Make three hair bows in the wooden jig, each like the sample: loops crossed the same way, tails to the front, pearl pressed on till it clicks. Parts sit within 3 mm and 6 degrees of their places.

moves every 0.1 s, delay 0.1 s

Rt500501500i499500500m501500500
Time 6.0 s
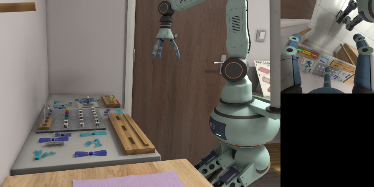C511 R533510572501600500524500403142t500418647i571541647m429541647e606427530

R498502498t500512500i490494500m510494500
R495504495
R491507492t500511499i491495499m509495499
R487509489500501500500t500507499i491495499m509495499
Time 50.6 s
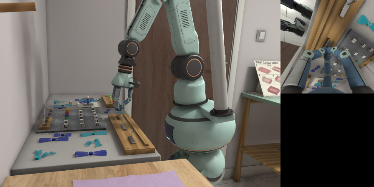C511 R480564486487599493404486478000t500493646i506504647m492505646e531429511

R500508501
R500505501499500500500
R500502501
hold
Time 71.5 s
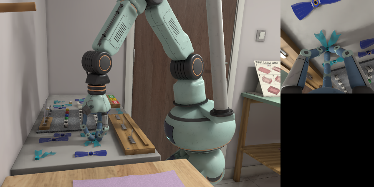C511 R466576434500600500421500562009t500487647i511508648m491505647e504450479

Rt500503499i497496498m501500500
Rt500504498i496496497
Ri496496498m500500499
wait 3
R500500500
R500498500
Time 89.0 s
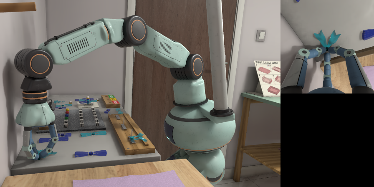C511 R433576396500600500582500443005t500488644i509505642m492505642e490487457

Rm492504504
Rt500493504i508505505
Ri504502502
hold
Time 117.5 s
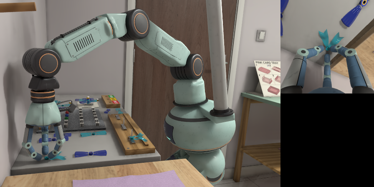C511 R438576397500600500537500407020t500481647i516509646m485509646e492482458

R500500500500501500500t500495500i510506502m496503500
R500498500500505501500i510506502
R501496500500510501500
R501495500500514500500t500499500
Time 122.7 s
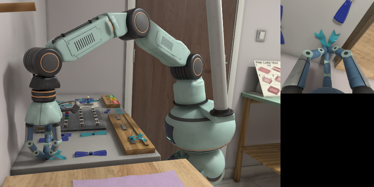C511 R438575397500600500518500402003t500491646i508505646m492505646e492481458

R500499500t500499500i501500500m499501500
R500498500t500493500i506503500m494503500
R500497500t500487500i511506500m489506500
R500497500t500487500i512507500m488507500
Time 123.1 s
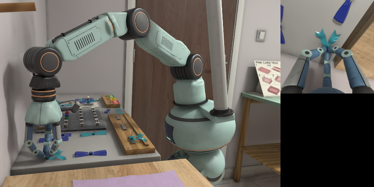C511 R438575397500600500518500402009t500487646i510506646m489506646e492481458

R500497500t500491500
R500497500
hold
hold
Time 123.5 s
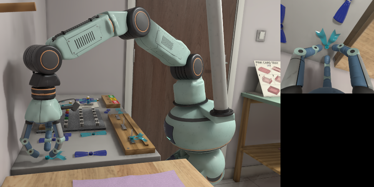C511 R438574397500600500518500402032t500476646i520512646m479512646e492480458

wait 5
R500503501500506499500t500502499i497499499m503499499
R500507502500510499500t500509496i488494495m511494495
R500508501500508500500t500504499i495498499m504497499
R500506500t500510496i488493494m512493494
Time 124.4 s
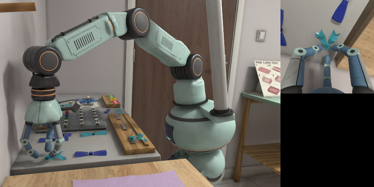C511 R438575397500600500511500401026t500479645i518510645m482511645e492481458

R500503500t500499501i500500501m500500501
Rt500495502i506503503m494503503
hold
hold
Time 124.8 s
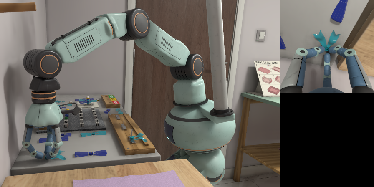C511 R438576398500600500508500400016t500482645i513508644m487508644e492481458

hold
hold
Rt500504500i496498500m504498500
R500501500
Rm504498500
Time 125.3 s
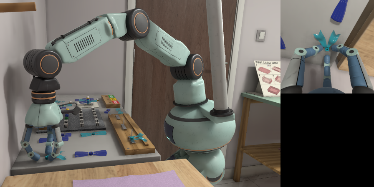C511 R438576398500600500508500400027t500478646i518511647m481511646e492481458

Rt500504500i496497500m504498500
Ri496497500m504498500
Rt500504500i496497500m504498500
Rt500504500i495497499m504498500
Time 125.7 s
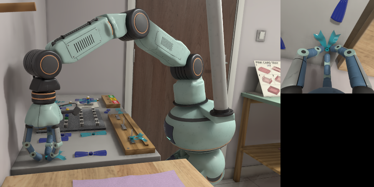C511 R438577398500600500508500400017t500483646i514508647m486508647e492481458

Rt500505500i494496499m504498500
Rt500505500m504498500
Rt500506499i494496499m504497500
Rt500507499i494495499m504497500
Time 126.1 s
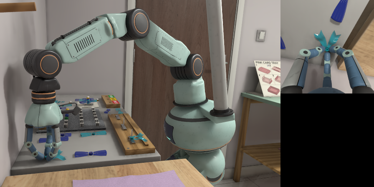C511 R438576398500600500508500400011t500485648i511508648m490506647e492481458

Rt500508499i493494499m505497500
Rt500508499i493494498m501500500
Rt500505498i495495497m503499499
Rt500504497i495495496m502499498
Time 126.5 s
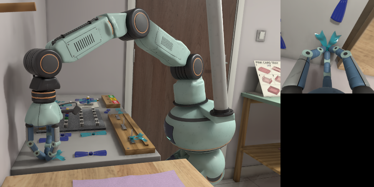C511 R438576398500600500508500400007t500488649i510508650m493504648e492481458

hold
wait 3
R500500500
R500499500
R500498500
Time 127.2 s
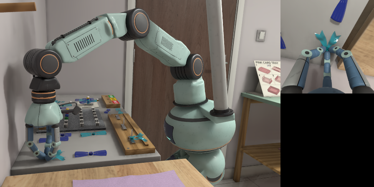C511 R438576398500600500508500400006t500487648i510508648m493504647e492481458

R500496500
R500493500
R500491500
R500491500
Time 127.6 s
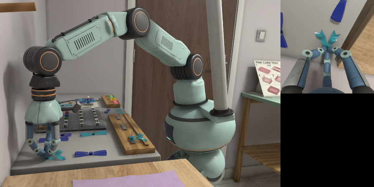C511 R438574398500600500508500400001t500490647i507505647m494503646e492480458

R500494500
R500497500
hold
hold
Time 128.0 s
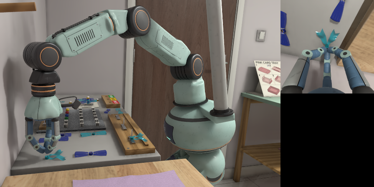C511 R438572398500600500508500400001t500490647i507504647m494503646e492479459

R500500500
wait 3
R504500501
R510500503
R515500504
R516499504
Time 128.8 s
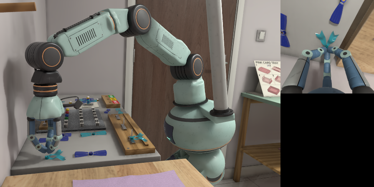C511 R440572398500600500508500400001t500490647i507504647m494503646e493477459

R513500503
R508500502
hold
hold
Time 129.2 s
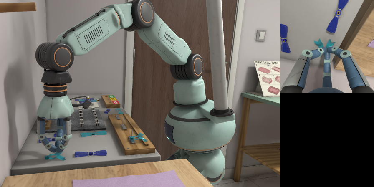C511 R446572400500600500508500400001t500490647i507504647m494503646e496472461

R500500500
hold
Rt500501500i498499499
Rt500491504i507504503m492505504
Rt500467508i524514507m476514508
Rt500445504i548527504m452528504
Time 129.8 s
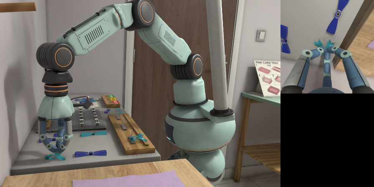C511 R446572400500600500508500400009t500486649i510506648m490505648e496472461

Rt500443497i551529499m447531498
Rt500464495i539522495
Rt500478494i525515493m475515493
hold
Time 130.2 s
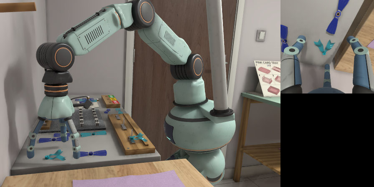C511 R446572400500600500508500400129t500426650i562535650m437536650e496472461

hold
hold
hold
R500498500t500505500i495497500m505497500
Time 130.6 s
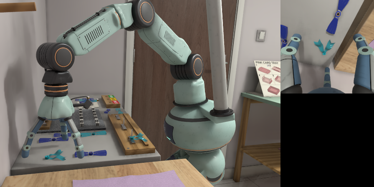C511 R446572400500600500508500400142t500418647i571541647m429541647e496472461

R500497500t500513500i490494500m510494500
R500497500i490494500m510494500
R499497500t500509499i491495499m509495499
R499497500t500506500i491495500m509495500
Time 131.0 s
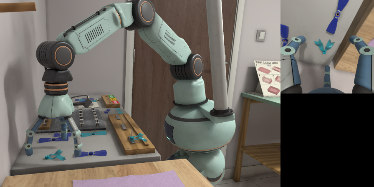C511 R446571400500600500508500400124t500430647i561535647m439535647e496471461

R498497500t500505500i490494500m510494500
R498498499t500505500i490494500m510494500
R498498499t500506500i490494500m510494500
R498498499t500507500i490494500m510494500
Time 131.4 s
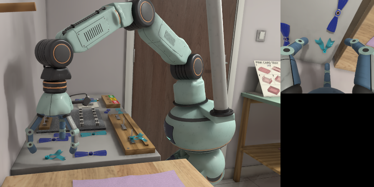C511 R445570400500600500508500400102t500437647i549529647m451528647e496472461

R497499499t500508500i490494499m510494499
R497499499t500509500i490494496m510494496
R497499500t500509499i490494491m510494491
R497499500t500509500i488493487m512493487
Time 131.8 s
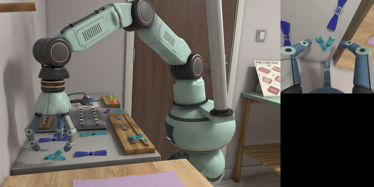C511 R444569399500600500508500400076t500447647i537521644m463521644e495472461

R497500499t500511497i490494490m510494490
R497500499t500512492i490494494m510495494
R496500499t500512489i492496498m508496498
R496500499t500511489i495497499m505497499
